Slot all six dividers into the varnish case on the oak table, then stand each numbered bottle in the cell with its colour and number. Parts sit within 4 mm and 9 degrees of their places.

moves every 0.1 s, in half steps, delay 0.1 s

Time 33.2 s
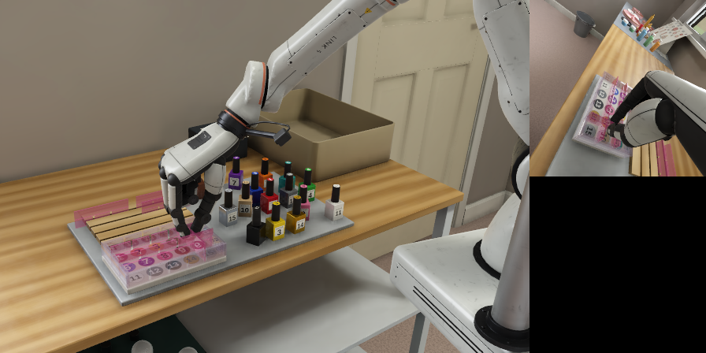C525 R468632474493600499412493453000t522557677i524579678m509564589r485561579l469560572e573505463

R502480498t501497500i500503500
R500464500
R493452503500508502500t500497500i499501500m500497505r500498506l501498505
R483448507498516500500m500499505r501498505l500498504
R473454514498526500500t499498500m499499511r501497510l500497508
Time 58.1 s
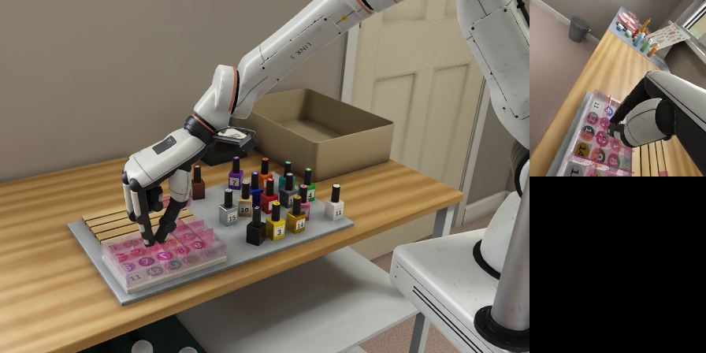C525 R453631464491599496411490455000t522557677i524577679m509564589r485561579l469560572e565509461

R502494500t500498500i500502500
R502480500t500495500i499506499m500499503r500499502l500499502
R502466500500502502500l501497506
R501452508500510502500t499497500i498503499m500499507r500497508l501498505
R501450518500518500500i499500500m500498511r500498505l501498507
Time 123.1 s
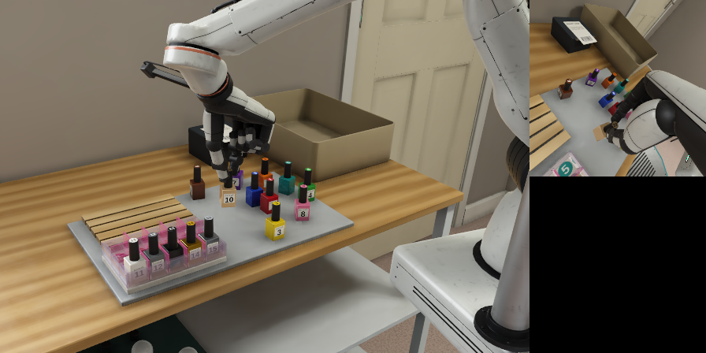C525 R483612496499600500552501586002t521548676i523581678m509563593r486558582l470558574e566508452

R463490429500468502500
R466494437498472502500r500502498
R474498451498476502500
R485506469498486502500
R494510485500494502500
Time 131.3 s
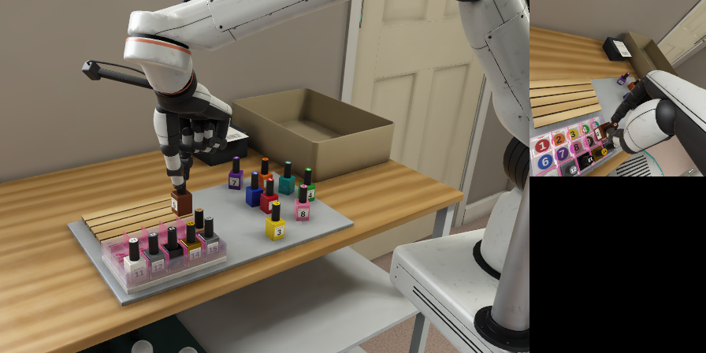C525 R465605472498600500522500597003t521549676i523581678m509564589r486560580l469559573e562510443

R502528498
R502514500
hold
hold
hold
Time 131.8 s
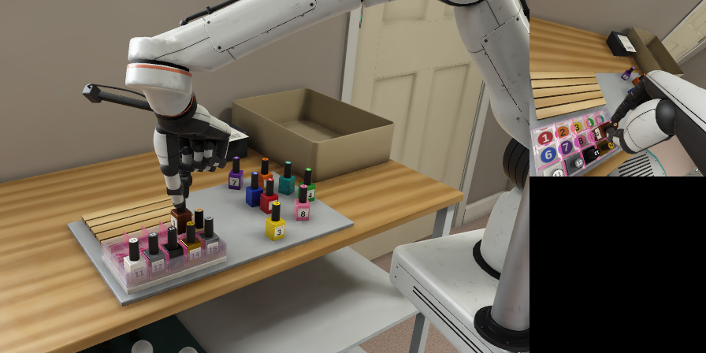C525 R465612470498600499521501598003t521549676i523581678m509564589r486560580l469559573e561511442

hold
hold
R502498502
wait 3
R502498502502498500500t502510498r499501499
R504498503502496500500
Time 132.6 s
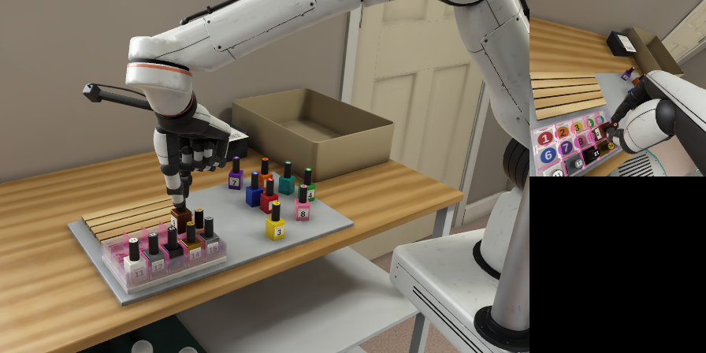C525 R464612471498600499521501598003t521549676i523581678m509564589r486560580l469559573e561511442

R504500503502496502500
R502504502
R502510500
R502518500
R502526500
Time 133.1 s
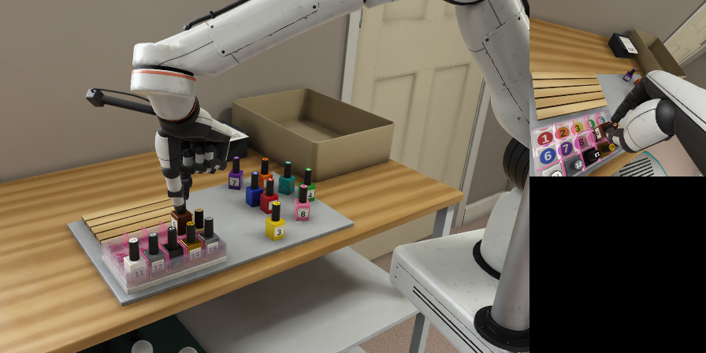C525 R465614471497600501519500598003t522549677i523581678m509564589r485561579l469559572e561511442

R502530500
R502530500
R502526500500500500500
R502520500
R502514498
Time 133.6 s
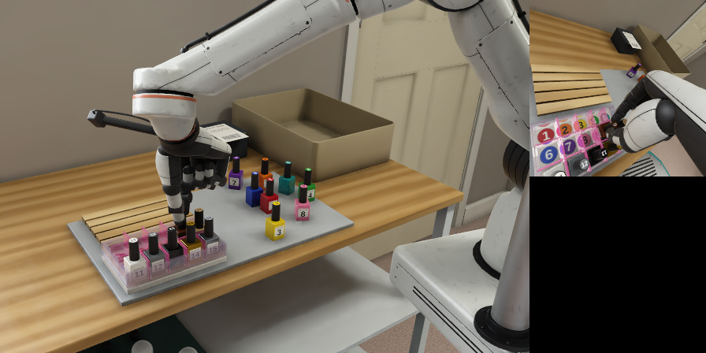C525 R465622471498600501519500598003t522549677i523581678m509564589r485561579l469559572e558513442

R502506498
R502500500
hold
hold
Rt501507498i500492498
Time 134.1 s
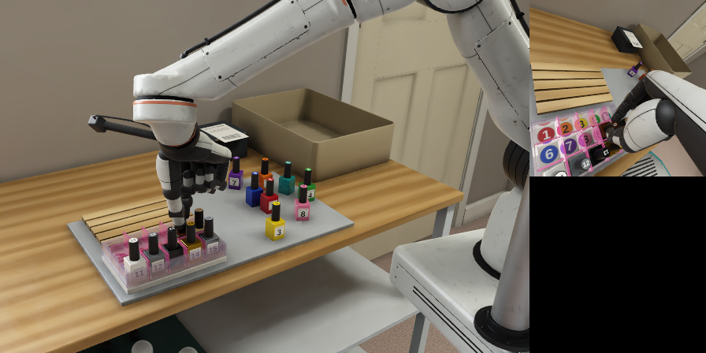C525 R465623471498600501519500598003t522549677i523581678m509564589r485561579l469559572e558513442

R502502500t500502499i500497499
Rt500499500i500501500
R502500500t500498500
R502498498t500498500i500502500
R502494500t500498500i500502500
R502482500t500495500i499507500m500499502r500499502l500499502
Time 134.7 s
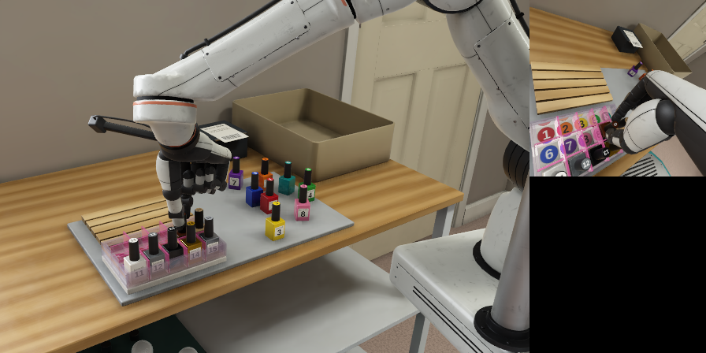C525 R465623471498600501519500598006t522547677i523583679m509564589r485561579l469559572e558513442

R504472503t500490500i499511500m500501505r501496504l500500504
R511470506500502500500i499512500m500499507r500497508l500499505
R520474514500506500500m499498511r500499505l502497508
R536482526500510500500r500500504
R552488537500512500500m499501505r500500503l501499503
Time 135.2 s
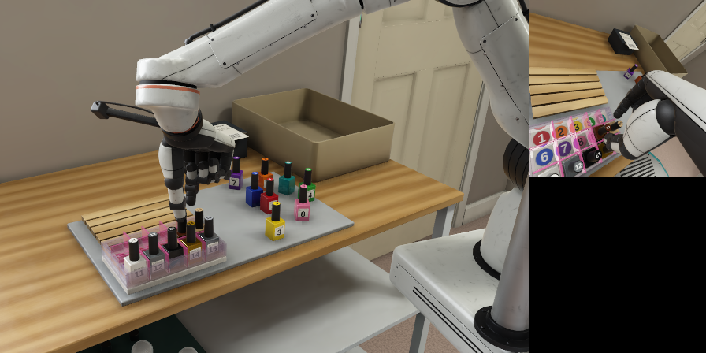C525 R467617472497600501521500598021t521537677i522596679m509563597r486557586l469558578e561511443

R567492546500516500500m500500503r500500503l500500503
R577492550500518498500m500500503r500500503
R582496555498520498500i499499499r500500503
R584496557498520498500m500500502r500500503l501499501
R584498557500520498500r500500503
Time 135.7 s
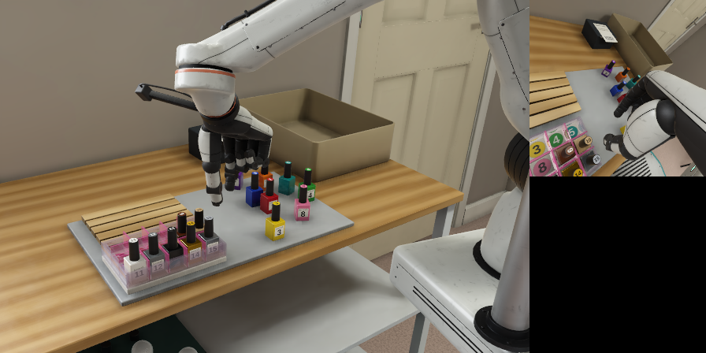C525 R485616485497600500535501593022t521536677i522597678m509562604r486557591l469556584e571504447

R584498555500522498500
R584500555500522498500
R582500557500520498500
R580502554501520496500
R575504549501518496500
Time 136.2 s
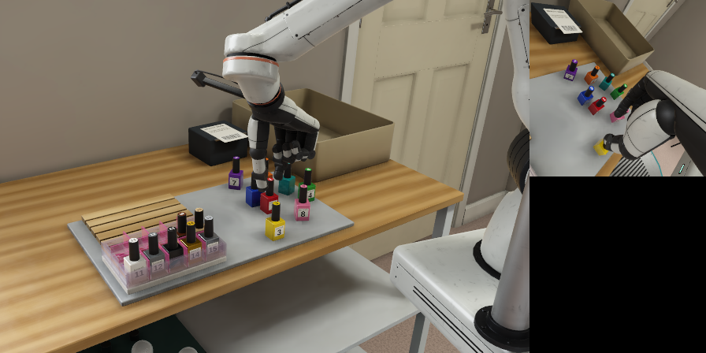C525 R507616500497600499553502585022t521536677i521597678m509562605r486557594l470555585e583499451

R564506543500516498500
R551506535502512498500
R531508522502508498500
R516510511
R507506505
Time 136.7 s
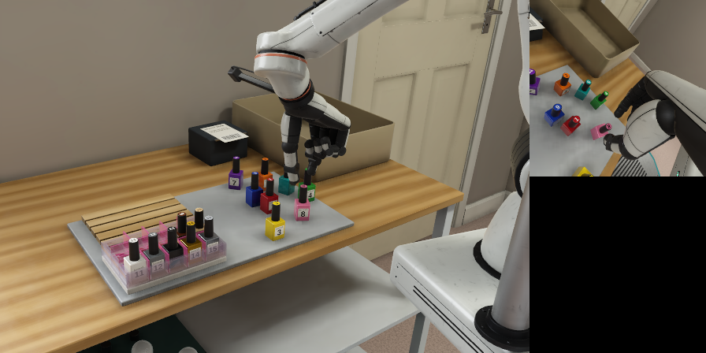C525 R522618510498600499563502578022t521536677i521597678m509562605r486557594l470555585e589498453

hold
R502500500
hold
hold
hold
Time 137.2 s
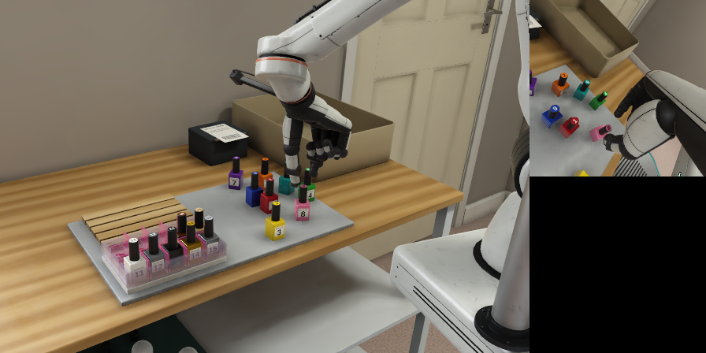C525 R523619510498600500563501577022t521536677i521597678m509562605r486557594l470555585e589498453

R502508500500502500500t500505500i500496500
R502518500
R502522500t500505500i500496500
R502522498t500505500i500496500
R502520498t500504500i500496500
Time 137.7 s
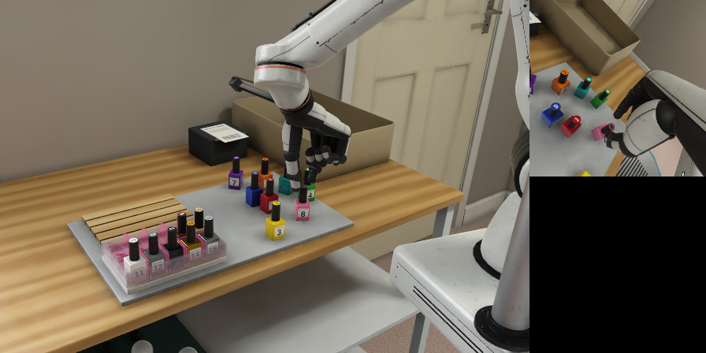C525 R523623511498600500564501577015t522541677i522594678m509562605r486557594l470555585e586499454

R502516500t500504500i500496500
R502510500t500504500i500495500
R502506500t499504500i500495500
Rt499504500i500495500
Rt500505500i501495500
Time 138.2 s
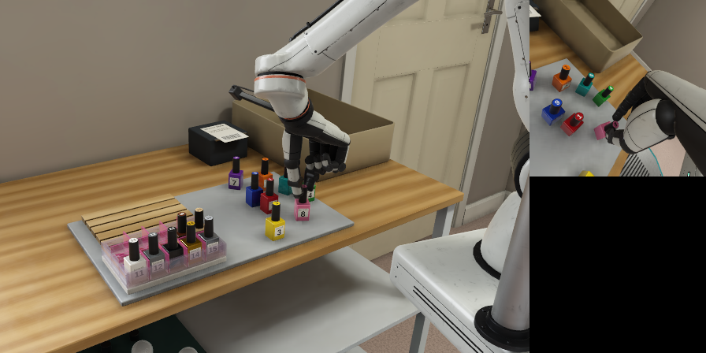C525 R523626510498600500564501577005t521548677i522587678m509562605r486557594l470555585e584499455

Rt500505500i500495500
Rt500501500i500499500
R502496500t500504498i500496498m500500499r500500499
R502492498t501508497i501493497m500500496r500500496l500501497
R500480498t501511497i501490497l501501496
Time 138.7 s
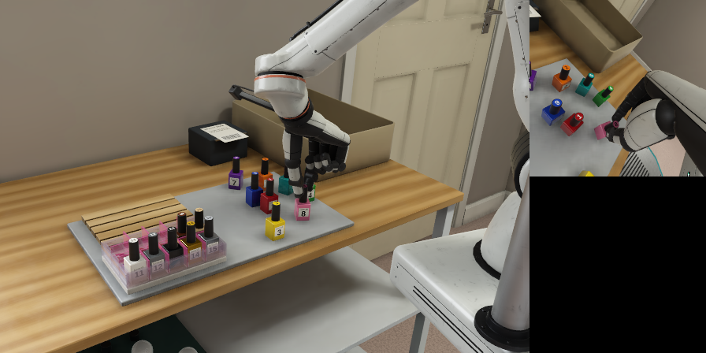C525 R523626510498600500564501577002t521550677i522584678m509562605r486557593l470555584e584499455

R497468495500498500500t501510497m500500495r500500496
R486454489500496500500m500500495r500500496l501501496
R471444479500494500500r500500496
R451444465500490500500m500500496r500501496l501501497
R437448455500486500500m500500496r500501496l500501497
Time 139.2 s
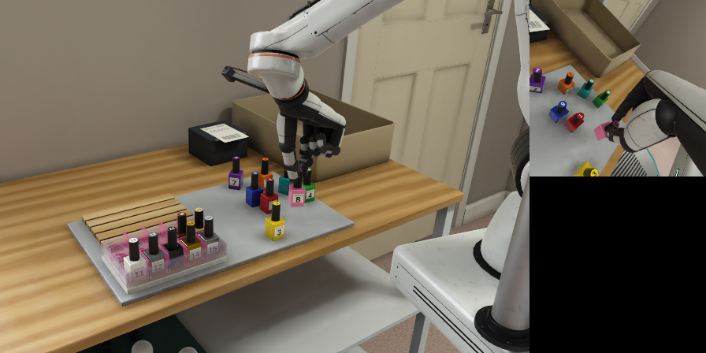C525 R518615507498600500561501579001t521551676i522583678m509562598r486557587l470557578e588498453

R426456447500484500500
R422464444500484500500m500500496r500501496l500501497
R420472444500484500500m500500496r499501496l500501497
R416476443498484502500
R417480441498482502500m500501497r499502498l500501498
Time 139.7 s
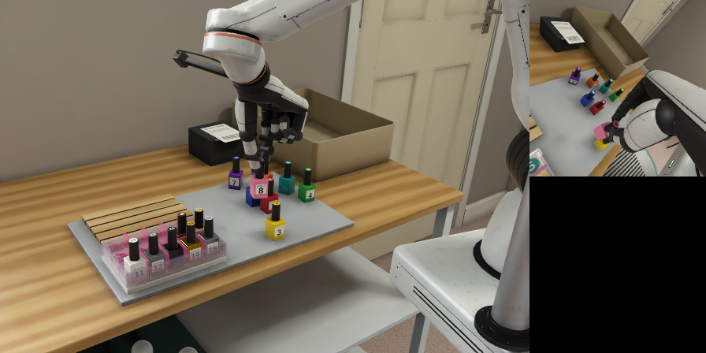C525 R497605492499600501549500587001t521551676i522583678m509563592r486559581l469559574e581500449

R418484443500482502500
R415488441500482502500
R417492441498482502500
R417494441497482504500
R420496446499484504500
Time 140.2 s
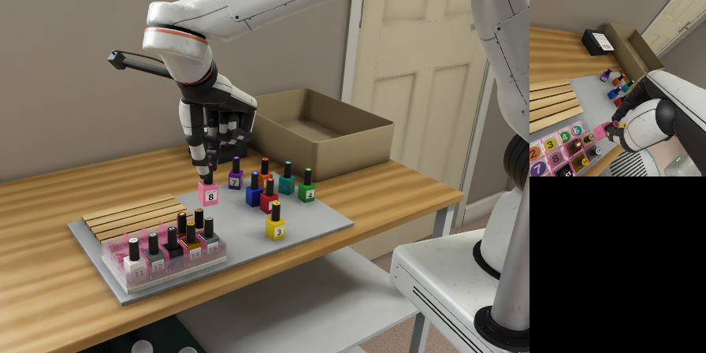C525 R473601476500600500534500594001t521551676i522583678m509564590r485560580l469559572e568506445

R427506451500484502500
R440520457498486502500
R462534473
R484542489499496504500
R498538498
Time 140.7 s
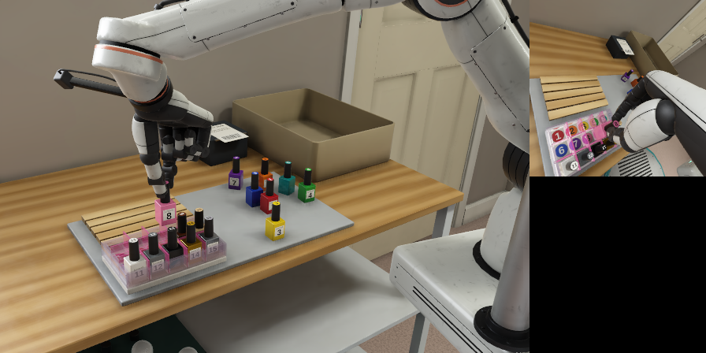C525 R458606466500600500524500597001t521551676i522583678m509564590r485560580l469559572e555515440

R502528500
R502512502
hold
R502498500
hold
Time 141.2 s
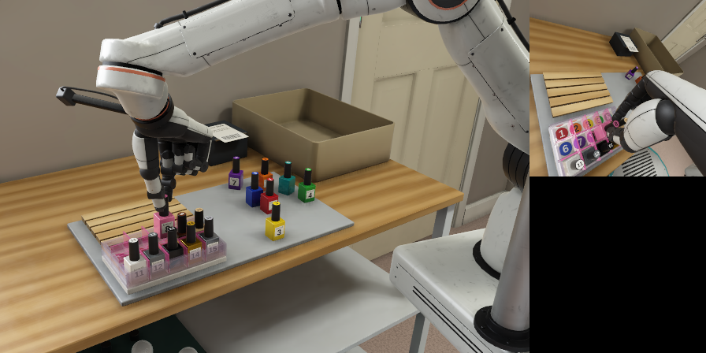C525 R457612465498600500523500597001t521551676i522583678m509564590r485560580l469559572e554516440

hold
R500502498502500500500
R500506498506502499500
R500512498
R502518500
R502526500
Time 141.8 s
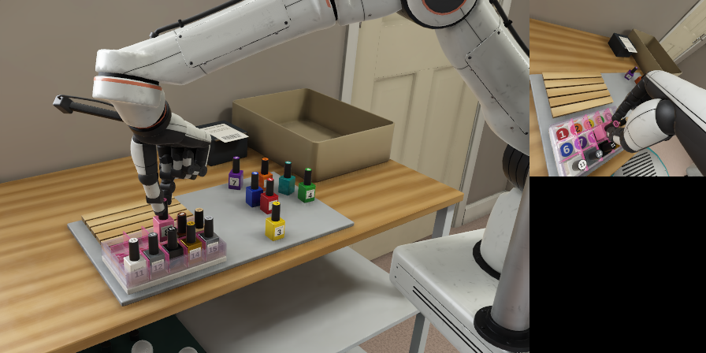C525 R457614465499600503524498597001t521551676i522583678m509564590r485560580l469559572e553518439

R502532500
R502530500
R502526500
R502518500
R502514500
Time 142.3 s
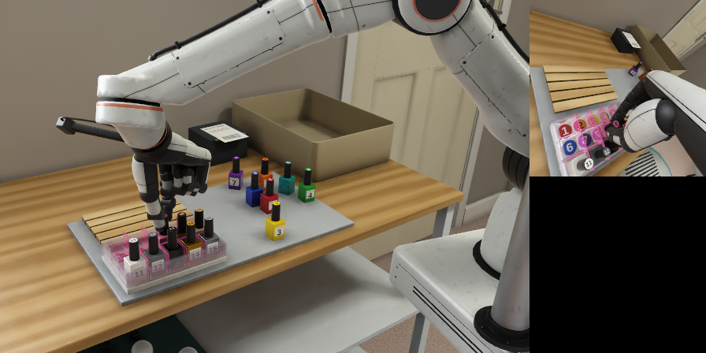C525 R457622465499600503524498597001t521551676i522583678m509564590r485560580l469559572e550520439

hold
hold
hold
R502500500t500506498i501493498
R502502500t500502499i500498499
Rt500499500i500501500
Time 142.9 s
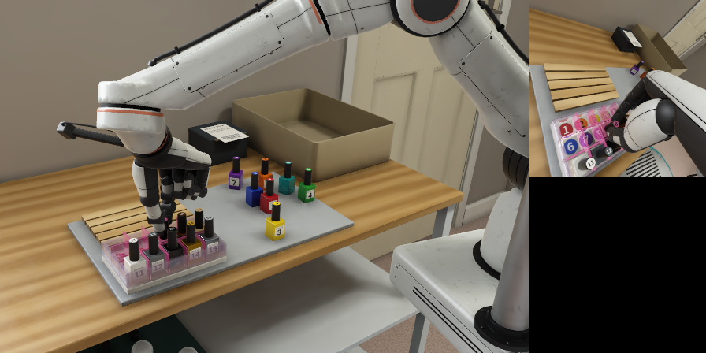C525 R457623465499600503524498597002t521551676i522583678m509564590r485560580l469559572e550520439

R502500500t500499500i500502500
R502498500t500498500i500502500
R502494500t500498500i499503500
R502480500t500494500i499506500m500499502r500499502l500499502
R502468502t500489500i499511500m500501505r501496504
R505466509500498500500t500490500m500498509r500498508l501497507
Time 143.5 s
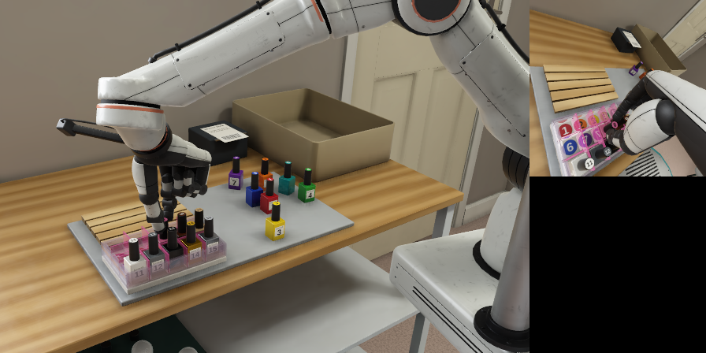C525 R457621465499600503524498597010t521545676i522589678m509563591r486559581l469559573e550520439

R509470520500496500500m500499505l501499504
R515478541500490500500m500496507r500500505l501498507
R524486561500484500500m500498506r500500503l501499506
R531492578500480500500r500500503
R535492589500478500500r500500503
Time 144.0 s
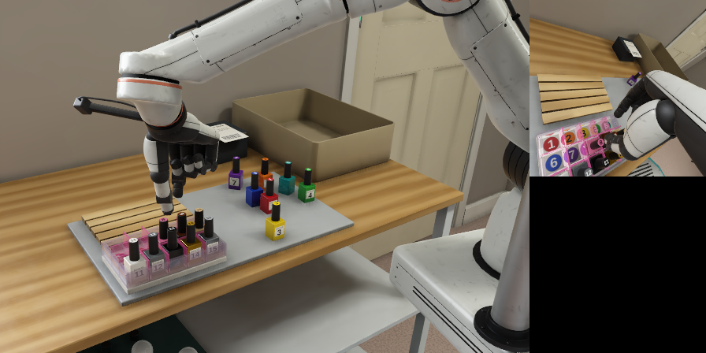C525 R461615476499600502515498599020t521537676i521597678m509560602r486557590l470556583e556514443

R536496596500476500500m499501502r500500503
R536496597500474500500r500500503l500500501
R538498600500474502500m499501502
R538498600500476502500m500501502
R538500598500476500500
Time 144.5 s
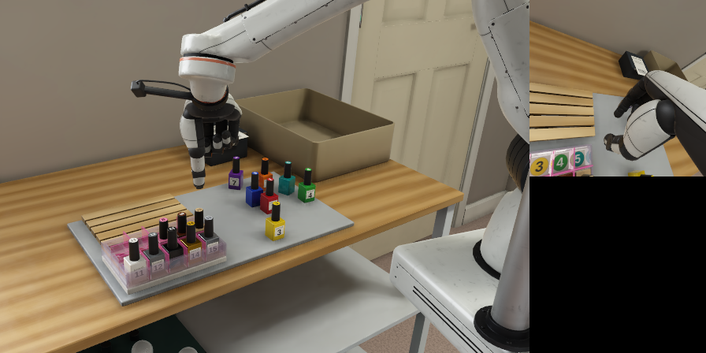C525 R470615502499600501491499600021t521536676i522597678m509561604r486557594l469556585e569506452

R536500596500476500500m500501501
R536500597500476502500
R538500598502476502500
R536500596502476500500
R533502589500478500500
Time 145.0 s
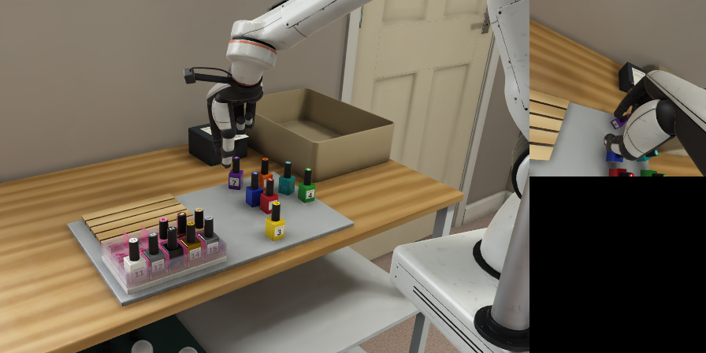C525 R480616528499600500468500595022t521536676i522597678m509561605r486557594l469556585e578502460

R529504578500480502500
R524504561502484502500
R516508539502490500500
R507510519502496500500
R505506507
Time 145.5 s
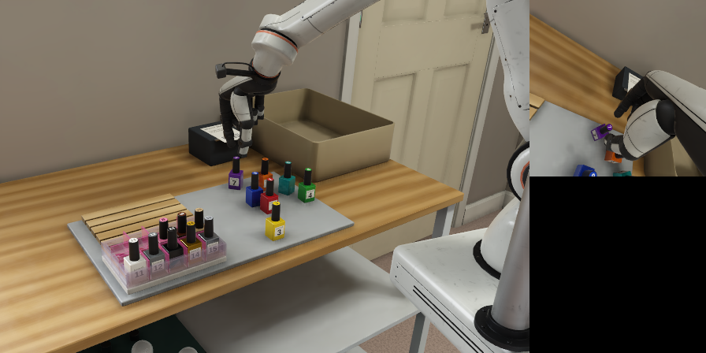C525 R486618544500600499454501589022t521536676i522597678m509561605r486557594l469556585e581503467

hold
R502496500
hold
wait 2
R502498498
R503498496
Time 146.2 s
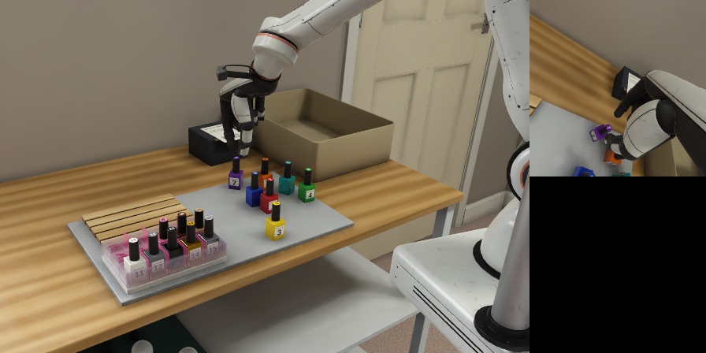C525 R486618545499600500454500589022t521536676i522597678m509561605r486557594l469556585e580503467

hold
hold
hold
R502506500t501504500i500495500
R502516500
R502522500i500495500
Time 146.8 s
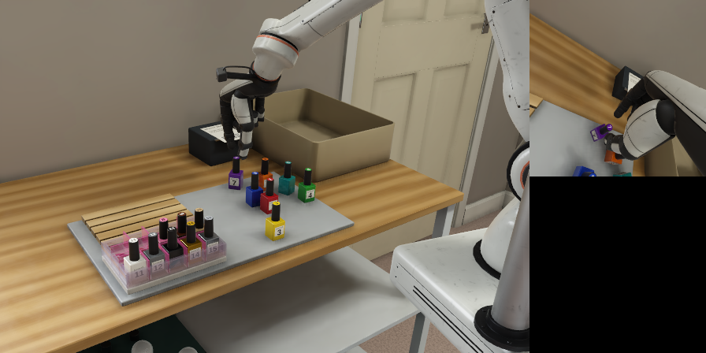C525 R486620545499600500454500589019t521538676i522595678m509561605r486557594l469556585e580503467

R502522498t500503500i500495500
R502520498t500503500i500495500
R502516498t500503500i500494500
R504508501t500503500i500494500
R504504501t500503500i501494500
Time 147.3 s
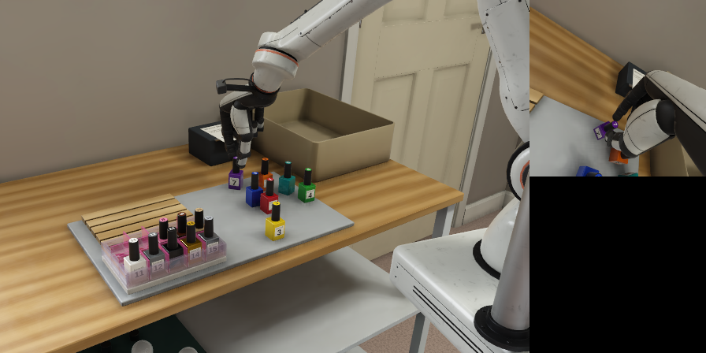C525 R486625545499600499454500589010t522543676i522587678m509562606r486557594l469556585e578505469

R502500498t500503500i501494500
Rt500503500i501494500
Rt499504500i500494500
Rt499500500i500498499
R502496500t500503499i500495498m500500498r500500499l501500499
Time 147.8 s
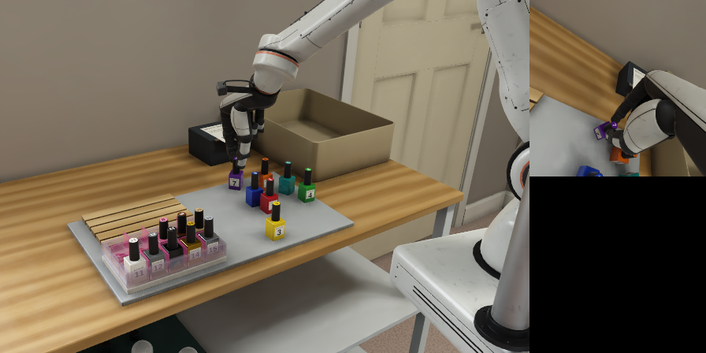C525 R486626545499600500454500589004t521546677i523581679m509562606r486557594l469556585e578505469

R502492500t501507498i501492497m500500495r500500496l501500496
R500480498t502511497i502491497
R499466494500498500500m500500495r500500496l501501496
R494452479500494500500i501491497m500500495r500500496l501501496
R488446461500490500500r500500496
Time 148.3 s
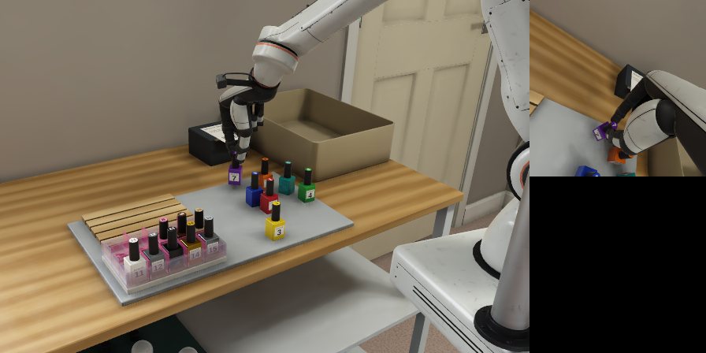C525 R486621544499600500454500589002t521547676i523579678m509562600r486557589l470556580e579504468

R478446439500484500500m500500496r500501496l500501497
R470450424500480500500m500500496r500501496l500501497
R464456415500478500500
R463464408498476500500m500500496r500501496l500501497
R462470404498474500500m500500496l500501497
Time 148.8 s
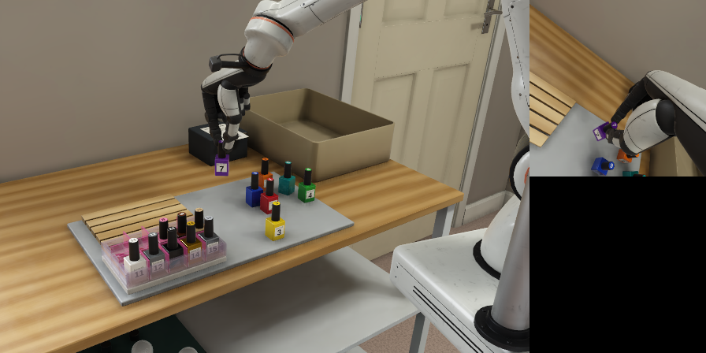C525 R478608525499600501439499580002t521547676i523579678m509562594r486558583l470558575e585500460

R461474406498474502500
R461478406498474502500m500501497r499502498l500501498
R462482404498474500500
R460486402498474500500
R460488404498474502500
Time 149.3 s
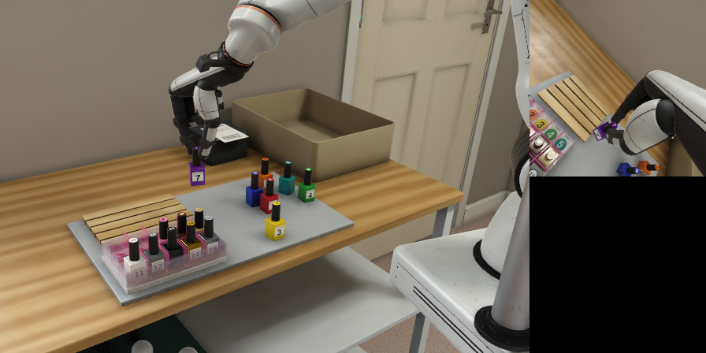C525 R466602500500600501422499563003t521547676i523579678m509564589r486560580l469560572e587498454

R462490404496474501500
R462492404496474499500
R460496404498474500500
R461498406498474502500
R466508415498476502500
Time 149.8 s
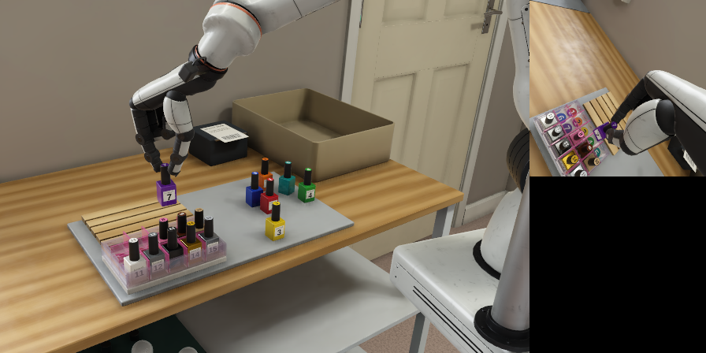C525 R455601474500600501409500542003t521547676i523579678m509564589r486560580l469560572e583499450

R473520431498482502500
R481536454498488502500
R491542480498494502500
R499538494
R502528498
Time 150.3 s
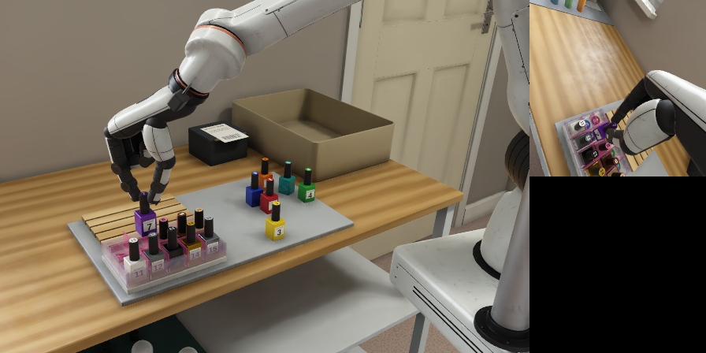C525 R449608461500600500405500531003t521547676i523579678m509564589r486560580l469560572e577502448

R502514500
hold
hold
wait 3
R504498503
hold
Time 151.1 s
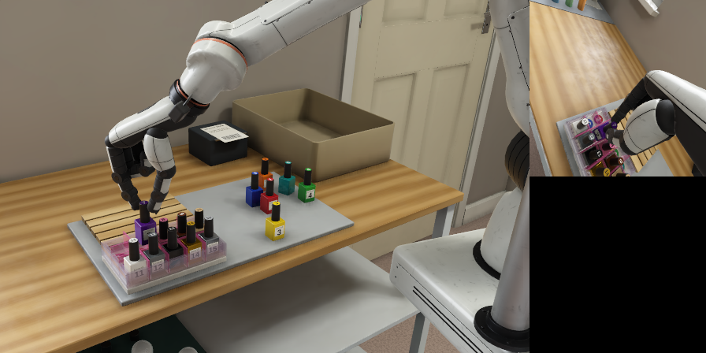C525 R449611461500600500405500531003t521547676i523579678m509564589r486560580l469560572e576502448

hold
hold
R498496502498502500500
R495496503
R497500504
R500506502
